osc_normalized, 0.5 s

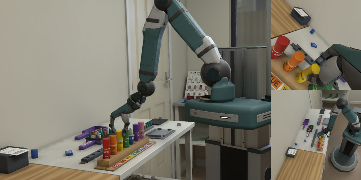R 247 -369 112, 2 -6 -100, 42 -90 7, 21, tips 16 28 124, 18 65 125, 4 62 124. Base. Camera 1228 824 487, -67 -73 -12, -74 68 -4

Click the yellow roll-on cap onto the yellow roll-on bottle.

[0.000, 0.000, -0.047, 0.000, 0.000, 0.000, 0.36, -0.025, -0.256, 0.096, -0.012, 0.192, 0.061, -0.006, 0.097, 0.025, 0.000, 0.000, 0.000]
